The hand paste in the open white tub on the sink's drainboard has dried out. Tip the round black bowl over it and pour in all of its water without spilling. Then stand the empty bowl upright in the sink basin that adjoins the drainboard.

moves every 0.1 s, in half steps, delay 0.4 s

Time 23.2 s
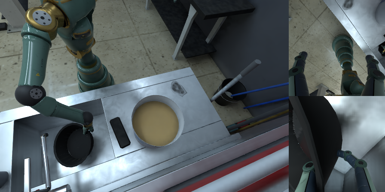C563 R435718298485597482561524575000t500494596i500503595e409622312 L539572401500600500457500410083t500550596i500451597e494554439

R504534509496500501500
R506532511
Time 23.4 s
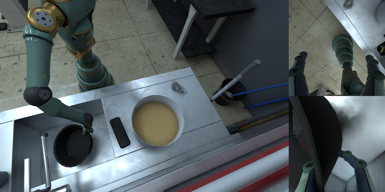C563 R434725298483597480561526575000t500494596i500503595e412627314 L539572401500600500457500410083t500550596i500451597e494554439

R508530512498500502500
R506530511
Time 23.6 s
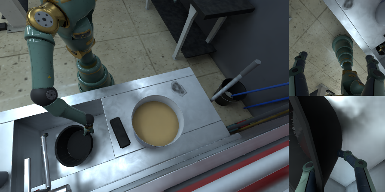C563 R434730299483596480561526575000t500494595i500503595e414631316 L539572401500600500457500410083t500550596i500451597e494554439

R504530509498498502500
R505526507498500502500
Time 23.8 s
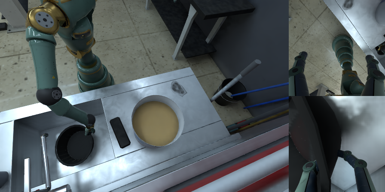C563 R434734300483596479561527575000t500495595i500502595e416635318 L539572401500600500457500410083t500550596i500451597e494554438

R503520505
R501508504
